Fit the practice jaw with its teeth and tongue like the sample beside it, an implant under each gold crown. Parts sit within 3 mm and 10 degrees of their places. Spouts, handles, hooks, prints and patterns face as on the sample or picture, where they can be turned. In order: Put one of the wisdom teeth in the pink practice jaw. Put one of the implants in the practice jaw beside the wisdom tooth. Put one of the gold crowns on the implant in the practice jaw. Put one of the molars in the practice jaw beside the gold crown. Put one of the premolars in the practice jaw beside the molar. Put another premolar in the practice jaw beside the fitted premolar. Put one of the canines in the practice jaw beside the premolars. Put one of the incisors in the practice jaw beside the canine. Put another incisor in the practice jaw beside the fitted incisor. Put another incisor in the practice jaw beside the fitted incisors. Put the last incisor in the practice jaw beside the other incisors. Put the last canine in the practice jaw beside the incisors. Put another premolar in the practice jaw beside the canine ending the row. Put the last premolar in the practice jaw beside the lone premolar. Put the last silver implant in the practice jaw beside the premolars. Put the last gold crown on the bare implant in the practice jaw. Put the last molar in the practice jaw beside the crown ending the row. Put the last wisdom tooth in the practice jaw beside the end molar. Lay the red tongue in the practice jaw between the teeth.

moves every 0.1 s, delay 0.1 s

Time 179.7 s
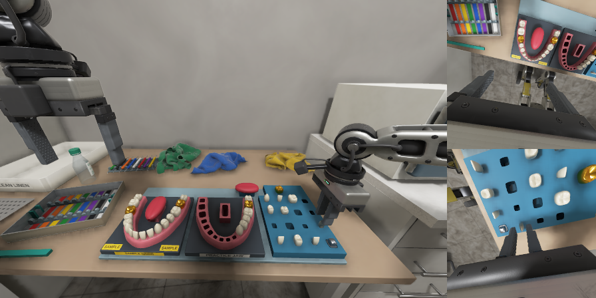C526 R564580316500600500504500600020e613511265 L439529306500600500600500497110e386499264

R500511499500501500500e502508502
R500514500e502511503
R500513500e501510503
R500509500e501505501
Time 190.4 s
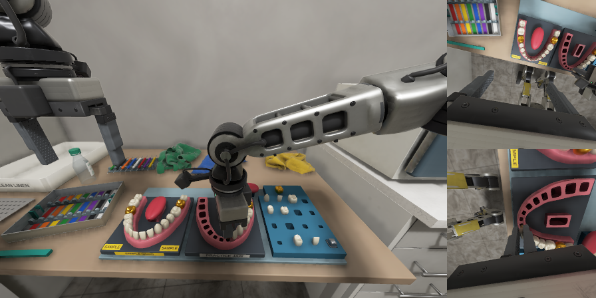C526 R501576305500600500483500598009e568499291 L439529306500600500600500497110e386499264

R501511500
R501512500e497502501
R500513500
R501513500
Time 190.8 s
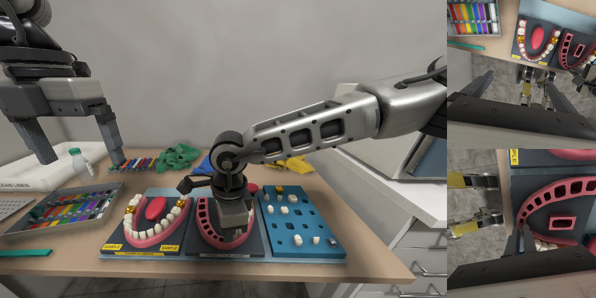C526 R501580305500600500483500599009e568500292 L439529306500600500600500497110e386499264

R501514500
R501513500
R501514500
hold
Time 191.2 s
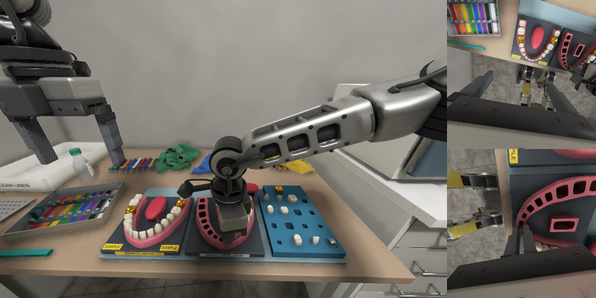C526 R501582306500600500483499599009e567501293 L439529306500600500600500497110e386499264

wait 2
R501508499
R501502500499500500510
R501501499
hold
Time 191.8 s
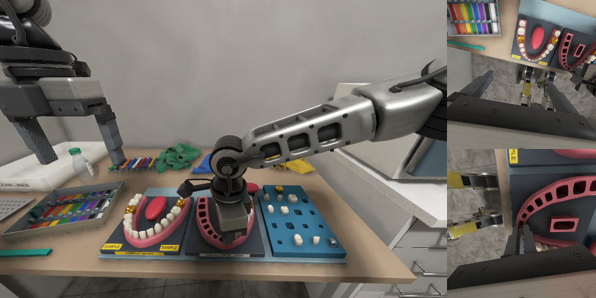C526 R501582305500600500483500598012e568501292 L439529306500600500600500497110e386499264

hold
R500498501
R500491501
R500482500
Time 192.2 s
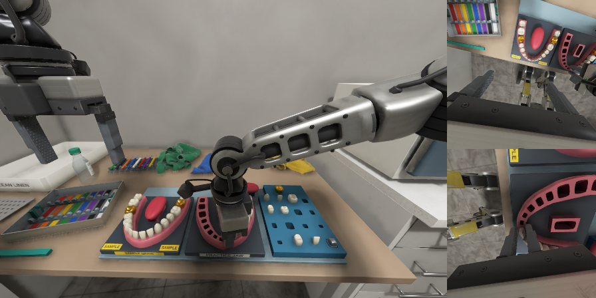C526 R502582305500600500483500599019e568501292 L439529306500600500600500497110e386499264

R502471500
R507464500500502500500
R521468501500503500500
R536479501500504499500e533490483
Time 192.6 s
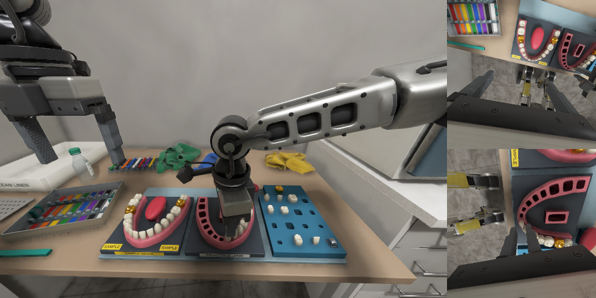C526 R503571305500600500484500599019e571497289 L439529306500600500600500497110e386499264

R545493500500504499500e539497482
R547503500500504500500e542504482
R548510501500504500500e541510482
R548514501500505500500e539512481
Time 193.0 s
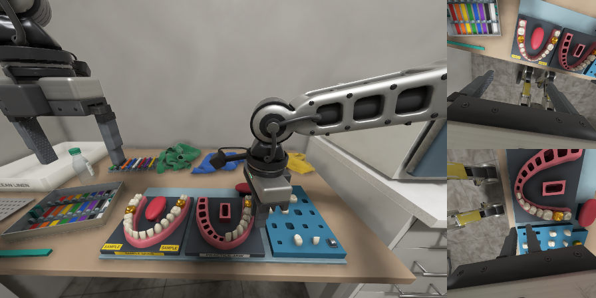C526 R520566305500600500490500599019e587496282 L439529306500600500600500497110e386499264

R546516500500505499500
R545517501500504499500
R543519501500504499500
R539519500500504500500
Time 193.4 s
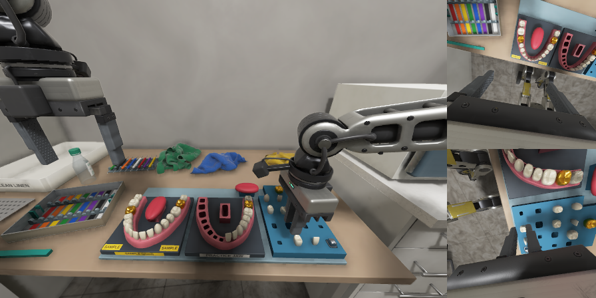C526 R540573305500600500496500600019e603502273 L439529306500600500600500497110e386499264

R529515500500504500500
R519511500
R509506500500501499500
R503502500
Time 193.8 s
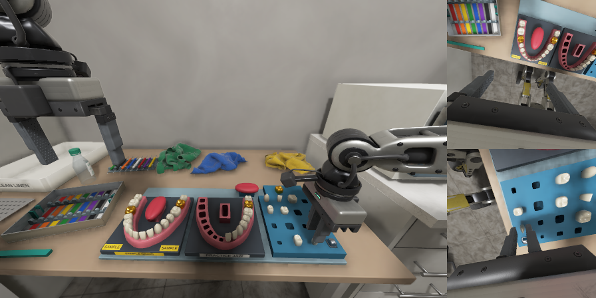C526 R553579305500600500501500600019e612509266 L439529306500600500600500497110e386499264

hold
hold
R500505501500501500500
R500511501500502500500
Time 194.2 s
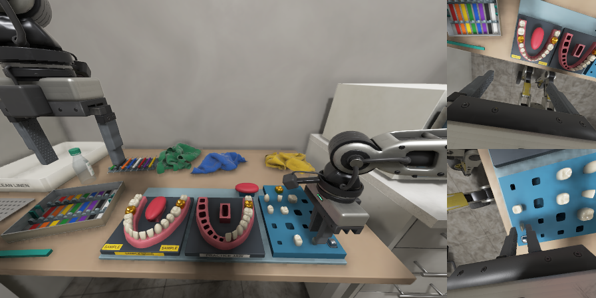C526 R554580305500600500502500600019e612509266 L439529306500600500600500497110e386499264

R500514500
R500513499
R500509500
R500505500e502508501
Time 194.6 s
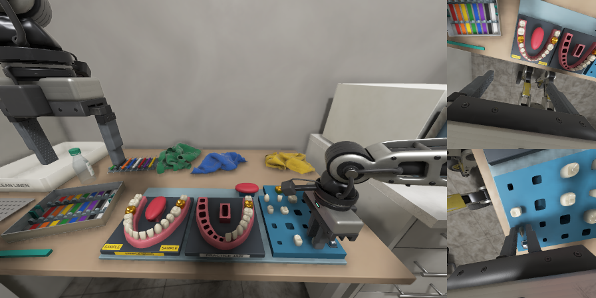C526 R554585305500600500503500600019e612511267 L439529306500600500600500497110e386499264

hold
hold
hold
R500500500500500500481
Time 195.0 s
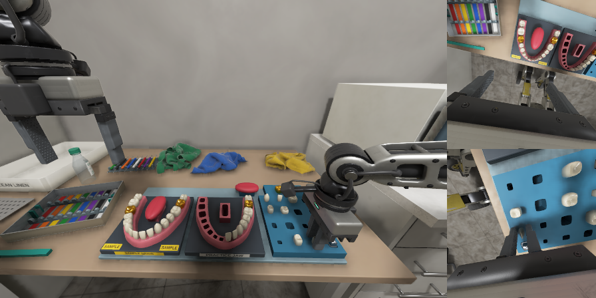C526 R554586305500600500503500600019e612512268 L439529306500600500600500497110e386499264

hold
hold
hold
R500496500
R500487500
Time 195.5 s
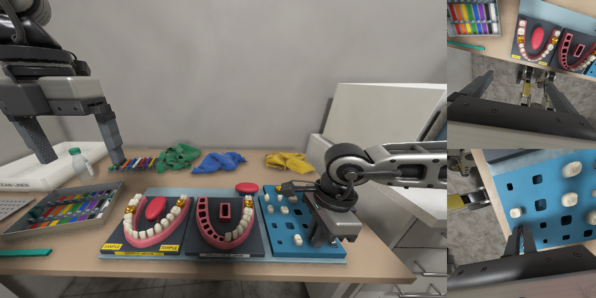C526 R554586305500600500503500600009e612512268 L439529306500600500600500497110e386499264

R500479500
R500473500
R500471500
R499470500
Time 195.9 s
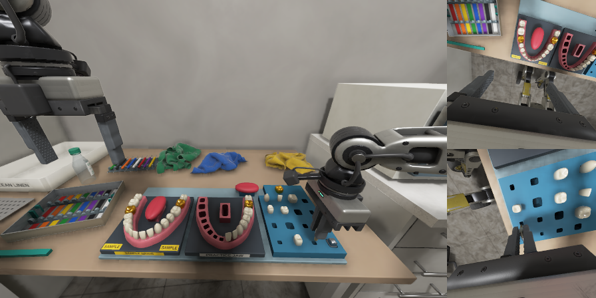C526 R554576305500600500503500600009e613510266 L439529306500600500600500497110e386499264

R489473500500501500500
R472478500500503500500e481480513
R457483500499504500500e471476522
R449485500500504500500e463476526
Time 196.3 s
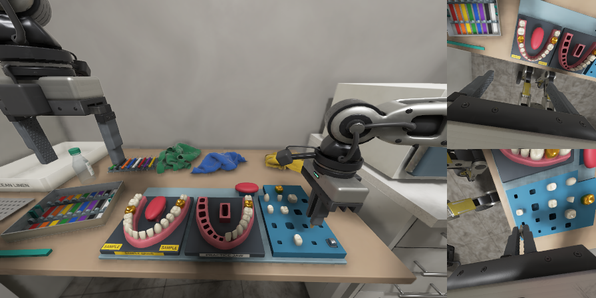C526 R546566305500600500506500600009e609505267 L439529306500600500600500497110e386499264

R446487500500504500500e458479526
R445488500500504501500e455482524
R444490500500504501500e454485521
R444492500500505501500e452488519
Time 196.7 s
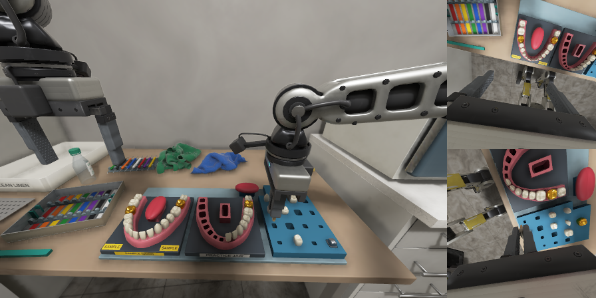C526 R523560306500600500512500599009e592495278 L439529306500600500600500497110e386499264

R445498499500505500500e450492517
R446505499500504500500e450497515
R459519500500504501500e461504513
R479534501500504501500
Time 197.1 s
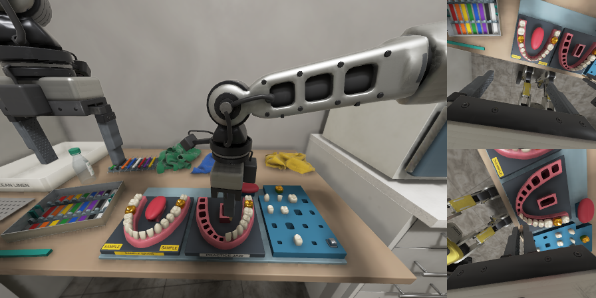C526 R500560306501600500519500598009e570491286 L439529306500600500600500497110e386499264

R496539501501504501500
R501531500501503501500
R501519499500502500500
hold
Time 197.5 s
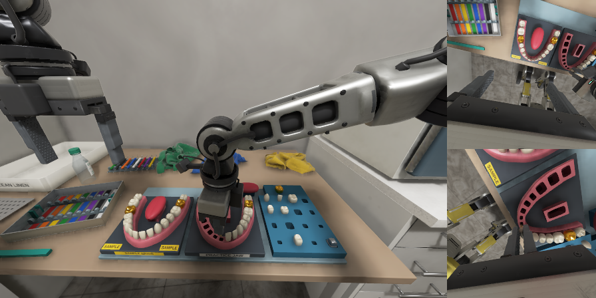C526 R497574306500600500524500597009e564496290 L439529306500600500600500497110e386499264

hold
hold
hold
R501504500
R501508500
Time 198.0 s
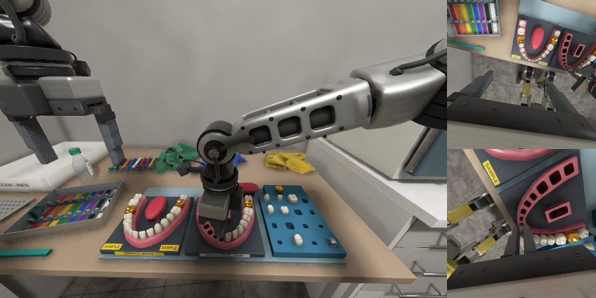C526 R497575306500600500524500597009e564497291 L439529306500600500600500497110e386499264

R501512500
R500513500
R501514500
R501513500
